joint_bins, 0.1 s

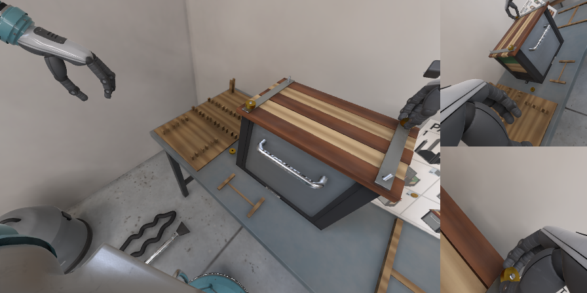R joints 118 50 -98 91 69 -75 60, 629 -303 296, 0 0 -100, 96 -27 0, 18, tips 13 31 123, 24 61 124, 6 68 125. L joints 115 93 -78 102 118 -86 -36, 405 439 342, 1 0 -100, -64 77 0, 38, tips 15 -20 124, 24 -73 125, 6 -73 125. Torso joints 233. Base. Head 20 49. Camera 172 26 556, 62 23 -75, 35 -94 0

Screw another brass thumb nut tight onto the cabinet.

128 128 128 128 128 128 128 8 128 128 128 128 128 128 128 128 128 128 128 128 128 128 128 128 100 128 128 128 128 128 128 128 128 128 128 128 128 128 128 128
